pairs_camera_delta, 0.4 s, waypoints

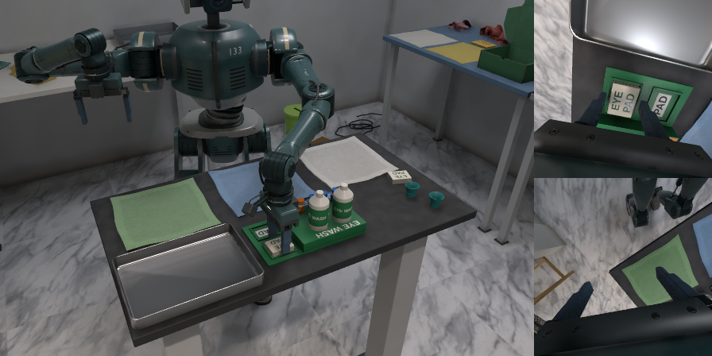R -440 -164 1286, 2 84 54, 100 -6 6, 110. L 29 151 1134, 2 84 54, -45 -48 76, 57. Base. Camera 1575, -1 -84 -54

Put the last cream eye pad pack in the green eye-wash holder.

R: position x=+0 y=+0 z=+0 | L: position x=-10 y=-56 z=+7 rotation rx=+0.0 ry=+0.0 rz=+0.0
